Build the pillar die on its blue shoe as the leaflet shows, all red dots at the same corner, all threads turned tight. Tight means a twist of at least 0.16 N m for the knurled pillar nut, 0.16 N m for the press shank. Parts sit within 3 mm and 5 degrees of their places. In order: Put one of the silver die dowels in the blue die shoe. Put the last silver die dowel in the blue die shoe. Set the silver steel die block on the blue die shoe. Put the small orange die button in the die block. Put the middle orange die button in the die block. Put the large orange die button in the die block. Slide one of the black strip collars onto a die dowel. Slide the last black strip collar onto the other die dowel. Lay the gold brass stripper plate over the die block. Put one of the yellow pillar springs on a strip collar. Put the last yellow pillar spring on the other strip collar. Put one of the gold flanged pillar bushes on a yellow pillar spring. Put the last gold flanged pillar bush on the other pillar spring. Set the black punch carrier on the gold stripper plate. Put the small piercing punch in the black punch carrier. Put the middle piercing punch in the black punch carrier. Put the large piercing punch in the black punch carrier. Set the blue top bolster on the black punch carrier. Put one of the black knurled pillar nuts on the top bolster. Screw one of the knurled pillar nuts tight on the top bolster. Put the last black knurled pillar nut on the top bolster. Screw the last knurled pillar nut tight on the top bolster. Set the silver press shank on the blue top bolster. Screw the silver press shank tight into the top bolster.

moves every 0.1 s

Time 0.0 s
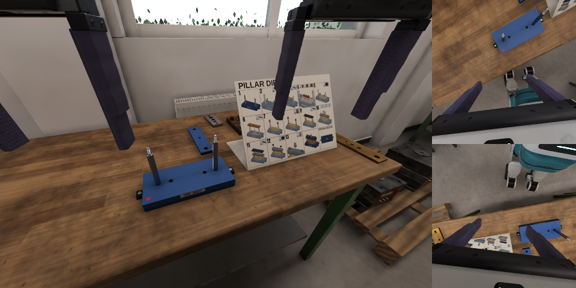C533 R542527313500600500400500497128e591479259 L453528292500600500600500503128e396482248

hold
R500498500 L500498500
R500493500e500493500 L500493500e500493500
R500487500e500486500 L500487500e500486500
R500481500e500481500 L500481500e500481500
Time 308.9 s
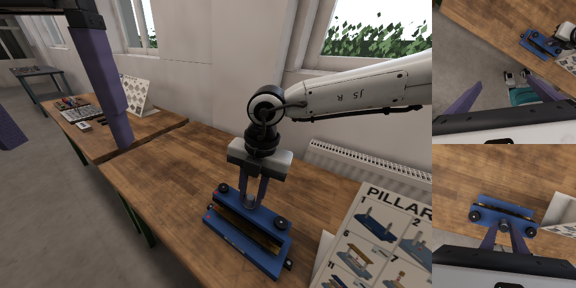C533 R522592319500600500591499459033e587503288 L453528292500600500600500503128e397482248

R500500500500444500500
R500501500500444500500e505510504
R500500500500444500500
R500500500500444500500
R500500500500444500500
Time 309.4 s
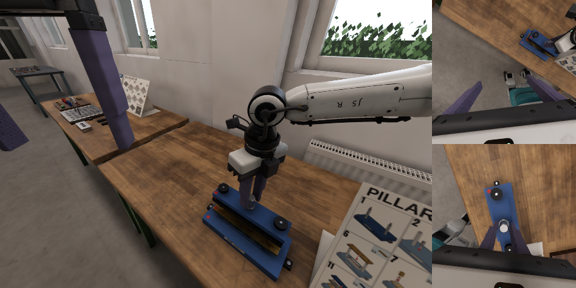C533 R522592319501600500580499560033e590510290 L453528292500600500600500503128e396482248

R500500500499444500500e504510503
R500500500499444500500
R500500500500444500500
R500501500500444500500e503509502
R500500500500444500500
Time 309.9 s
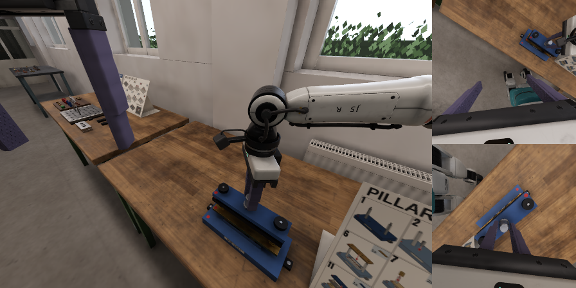C533 R522592319500600500487500599033e591515292 L453528292500600500600500503128e396482248

R500500500500445500500
R500500500499445500500e502508502
R500500500499444500500
R500500500500444500500
R500501500500444500500e501507502
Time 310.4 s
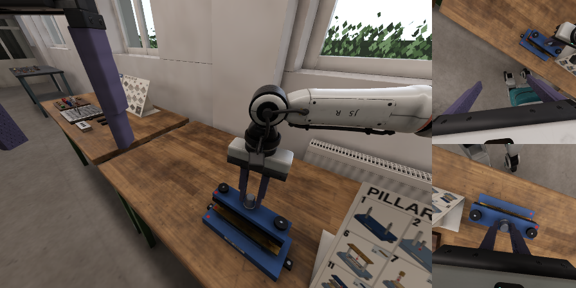C533 R522592319500600500412500547033e593520293 L453528292500600500600500503128e397482248

R500500500500444500500
R500500500500444500500
R500500500500444500500
R500500500500444500500e500504501
R500500500500448500467
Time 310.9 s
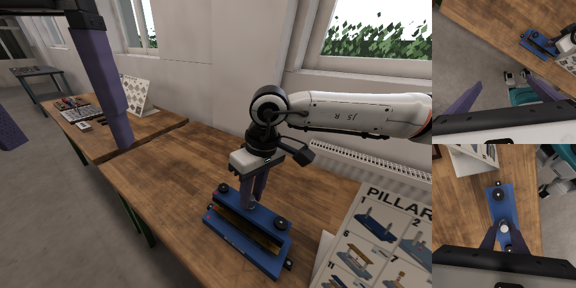C533 R522592319500600500421500438033e593524294 L453528292500600500600500503128e396482248

R500500500500468500500
R500500500500488500500
hold
hold
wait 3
R500500500500524499500
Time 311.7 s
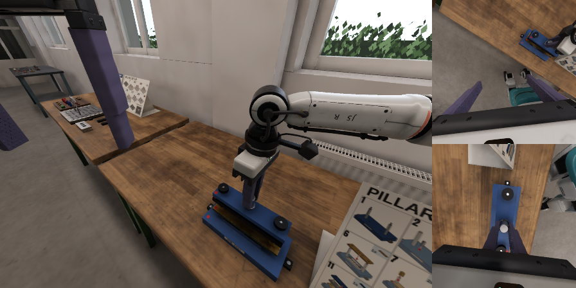C533 R522592319500600500435500424024e593525294 L453528292500600500600500503128e397482248

R500500500500548499500
R500500500500556500500e499491498
R500500501500556500500
R500500501500556499500
R501500501500556500500
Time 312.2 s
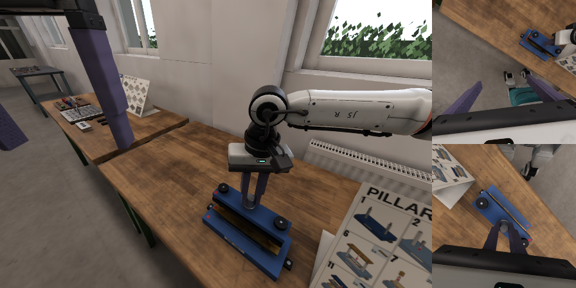C533 R522592319500600500401500513024e593521293 L453528292500600500600500503128e397482248

R501500500500556500500e498491498
R501500500500556499500
R501500500500556499500
R501500500500556500500e498489497
R501500500500556500500
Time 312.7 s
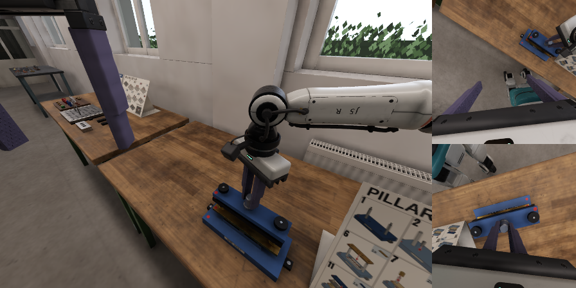C533 R522592319500600500462500593024e592517292 L453528292500600500600500503128e397482248

R501500500500556499500
R501500500500556499500
R501500500500556500500
R501500500500556500500e496488496
R501500500500556499500
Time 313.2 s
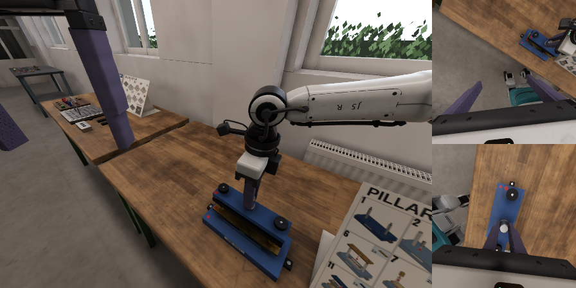C533 R522592319500600500562500579024e591512291 L453528292500600500600500503128e397482248

R501500500500556499500
R501500499500556500500
R501500499500556500500e495487496
R501500499500556499500
R500500499500556500500
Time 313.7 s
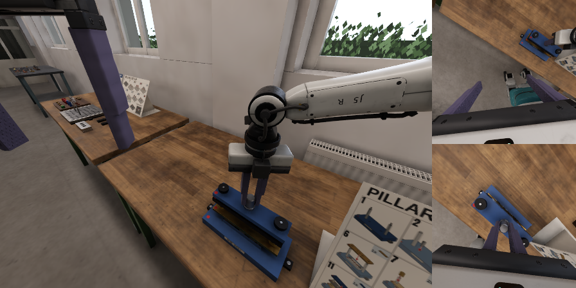C533 R522592319500600500599500485024e588505289 L453528292500600500600500503128e397482248

R500500499500556500500
R500500500500556500500e491485494
R500500500500556500500
R500500500500556500500
R500500500500552500518
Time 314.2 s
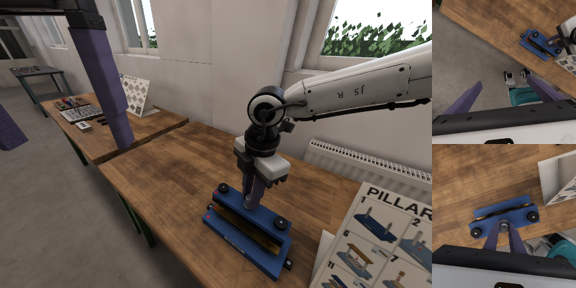C533 R522592319500600500535500406024e584498286 L453528292500600500600500503128e397482248

R500500500500533500500
hold
hold
R500500500500500500500
hold
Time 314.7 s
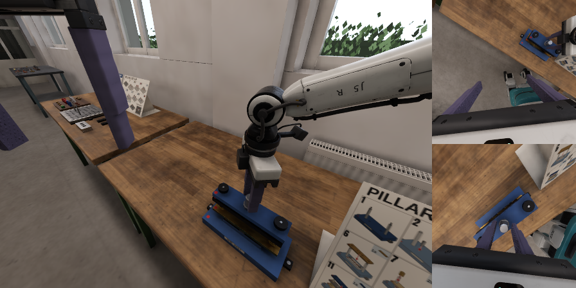C533 R522592319500600500506500400042e582496285 L453528292500600500600500503128e397482248

R500500500500496500500
R500501500500476500500
R500502500500455500500
R501503500500445500500
R500502500500443500500e507513506
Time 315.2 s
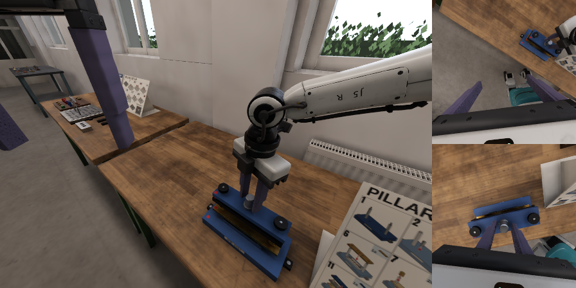C533 R522593319500600500559500419042e586501287 L453528292500600500600500503128e396482248

R500502500500443500500
R500502500500444500500
R500502500500444500500
R500502500500443500500
R500502500500443500500e504511504
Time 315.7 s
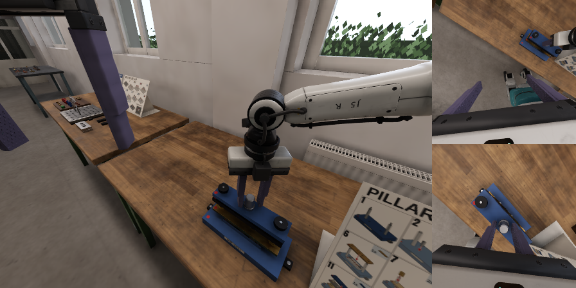C533 R522594319500600500600500502042e589509290 L453528292500600500600500503128e396482248

R500502500500443500500
R500502500500443500500
R500503500500444500500e503510503
R500502500500444500500
R500502500499443500500
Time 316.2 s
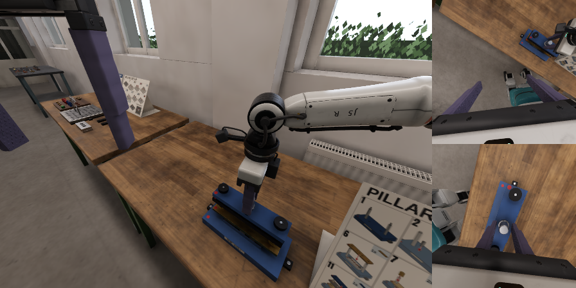C533 R522595319500600500536500593042e591514292 L453528292500600500600500503128e396482248

R500502500500443500500
R500502500500444500500e502508502
R500502500500444500500
R499502500500443500500
R500502500500443500500e500507502
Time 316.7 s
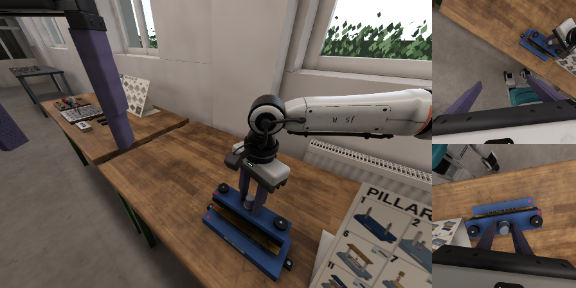C533 R522596319500600500436500577042e592520293 L453528292500600500600500503128e396482248

R500500500500443500500
R500500500500443500500
R500500500500447500460
R501500500500467499460
R500500500500489499460
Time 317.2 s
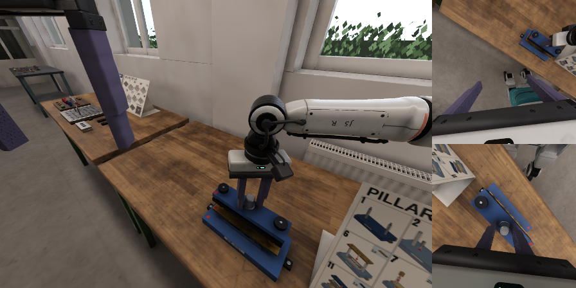C533 R522596319500600500400500494042e593524294 L453528292500600500600500503128e396482248

hold
R500500500500500500461
hold
hold
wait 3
R501500500500525500500e499495499
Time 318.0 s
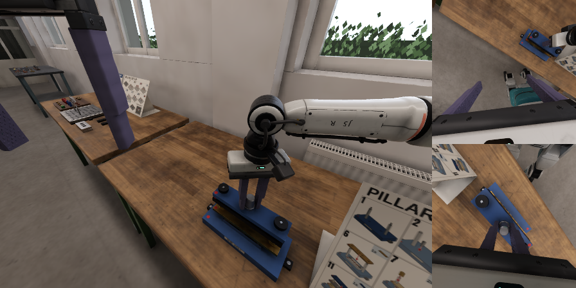C533 R522596319500600500400500493031e593524294 L453528292500600500600500503128e397482248

R501500500500549500500
R500500500500558500500
R500500500500558500500e498491498
R500500500500558500500
R500500500500558500500
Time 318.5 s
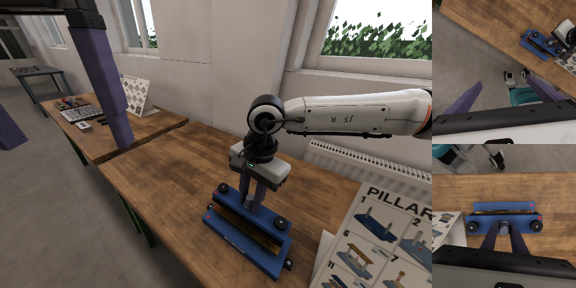C533 R522596319500600500442500581031e592519293 L453528292500600500600500503128e397482248

R500500500500558500500e499491498
R500500500500558500500
R500500500500558500500
R500500500500558500500e497489497
R500500500501558500500
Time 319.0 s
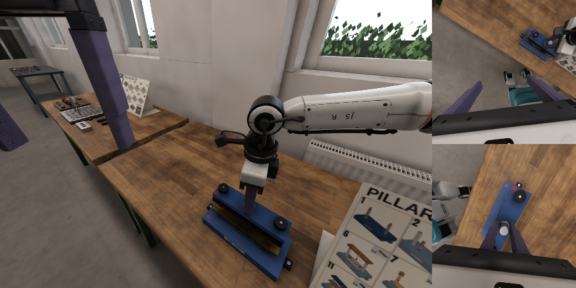C533 R522596319500600499545501589031e591515292 L453528292500600500600500503128e396482248

R500500500501558500500
R500500500500558500500
R501500500500556500500e496488496
R500500500500543499500
R500500500500530499500
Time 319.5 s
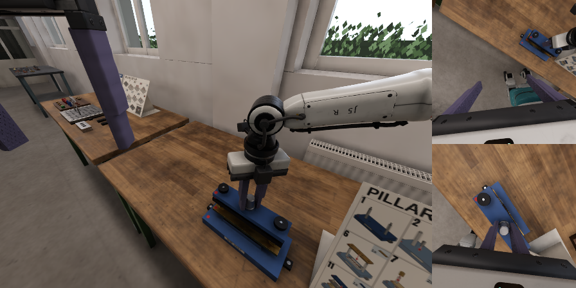C533 R522596319500600500599500510031e589509290 L453528292500600500600500503128e397482248

R501500501500524500500
R501500501500522500500
R501500500500522499500
R501500500500523499500
R501500500500523500500
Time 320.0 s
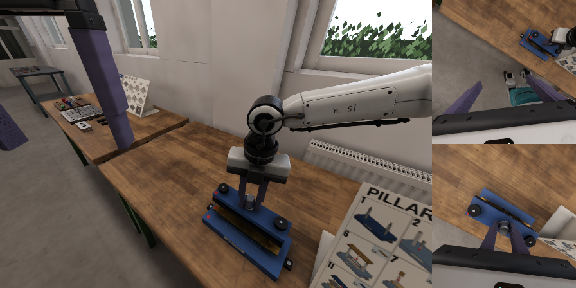C533 R522596319500600500596500473031e588507290 L453528292500600500600500503128e397482248

R501500500500523500500
R501500500500523499500
R501500500500521499500e495492498
R500500500500514500500
hold
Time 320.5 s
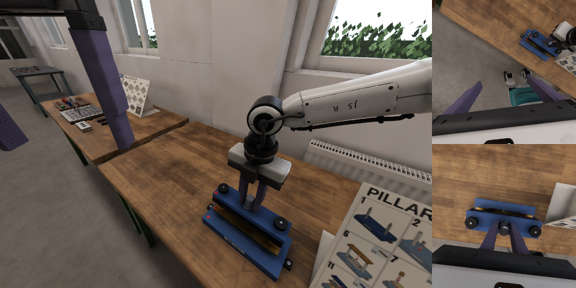C533 R522597319500600500578500438031e587505289 L453528292500600500600500503128e397482248

hold
R500500500500501500510
R500500500500501500509
hold
hold
hold
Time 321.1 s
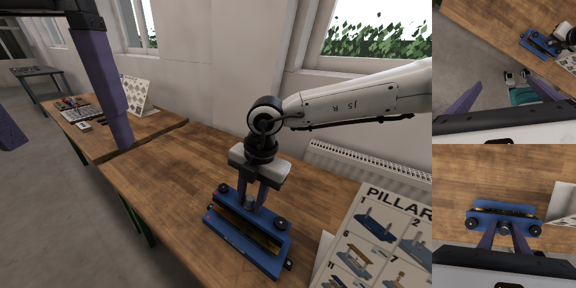C533 R522597319500600500577500436040e586505289 L453528292500600500600500503128e396482248

hold
R500499500
R500492500
R500483500
R499474499500499500500
R497470497500497500503
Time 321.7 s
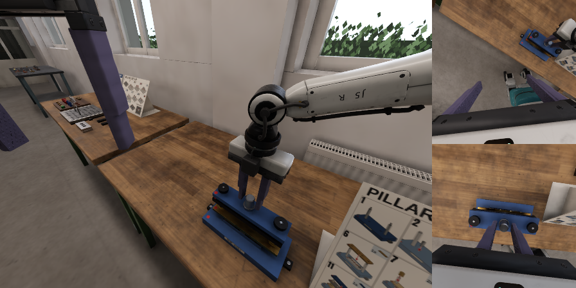C533 R522590319500600500577500436040e587502287 L453528292500600500600500503128e396482248

R494476492500493500500
R490483486500487499505
R483491478500479499500
R477497473500473500504
R476500470499471500500
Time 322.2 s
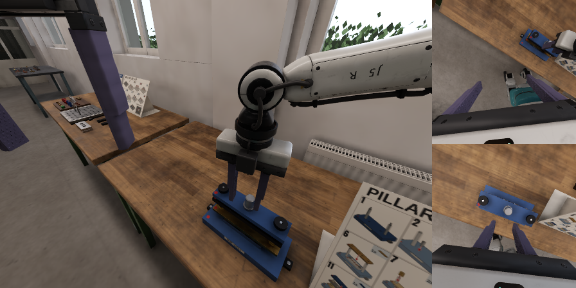C533 R515582310500600500593500463049e584499286 L453528292500600500600500503128e396482248

R478500472499473500500
R483500478500479500500
R488500485500486501500
R494500493499493501500
Re498498499
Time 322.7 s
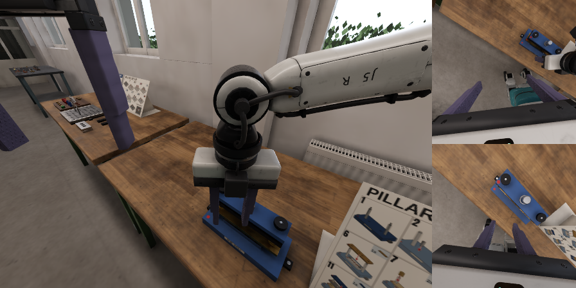C533 R507581299500600501600500496049e579499288 L453528292500600500600500503128e397482248

R500500500
hold
hold
hold
hold
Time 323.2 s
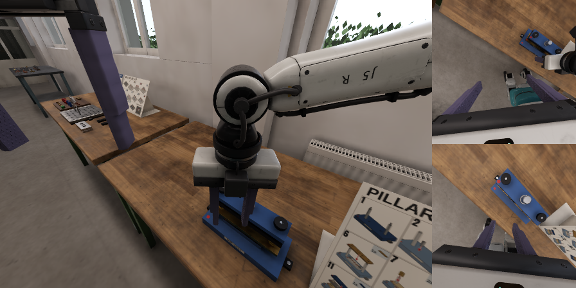C533 R507581299500600500600500496049e579498287 L453528292500600500600500503128e396482248

hold
hold
hold
hold
hold
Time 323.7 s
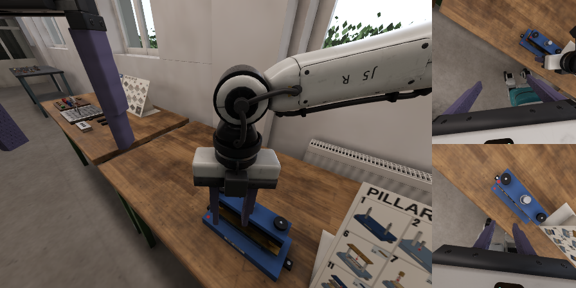C533 R507581299500600500600500496049e579498287 L453528292500600500600500503128e396482248

done
